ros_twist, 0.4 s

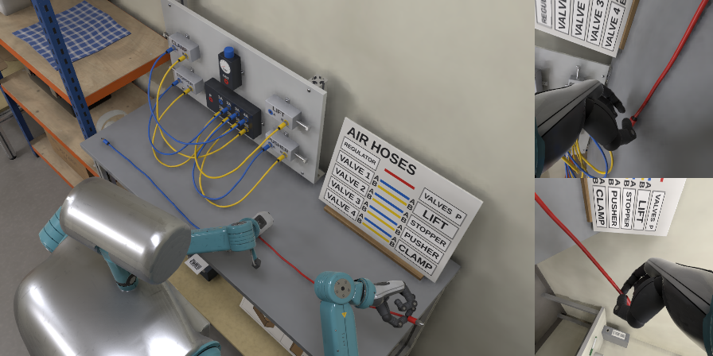R 509 -390 211, 6 -80 -60, 100 3 6, 0, tips 17 36 106, 19 53 108, 7 46 62. L 520 134 23, 7 47 -88, -100 2 -7, 6, tips 18 -32 106, 18 -62 108, 6 -44 74. Base. Camera -85 -519 1337, 45 45 -77, 70 -71 0

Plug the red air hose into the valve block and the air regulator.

right_twist: {linear: {x: 0.000, y: 0.000, z: 0.000}, angular: {x: 0.00, y: 0.00, z: 0.00}}
right_gripper: {position: 0.000}
right_thumb: {thumb_x: 0.000, thumb_y: 0.000, thumb_z: 0.000}
right_index: {index_x: 0.000, index_y: 0.000, index_z: 0.000}
right_middle: {middle_x: 0.000, middle_y: 0.000, middle_z: 0.000}
left_twist: {linear: {x: 0.003, y: 0.001, z: -0.054}, angular: {x: 0.00, y: 0.00, z: -0.02}}
left_gripper: {position: 0.006}
left_thumb: {thumb_x: 0.000, thumb_y: 0.000, thumb_z: 0.000}
left_index: {index_x: 0.000, index_y: 0.000, index_z: 0.000}
left_middle: {middle_x: 0.000, middle_y: 0.000, middle_z: 0.000}
cmd_vel: {linear: {x: 0.000, y: 0.000}, angular: {z: 0.000}}
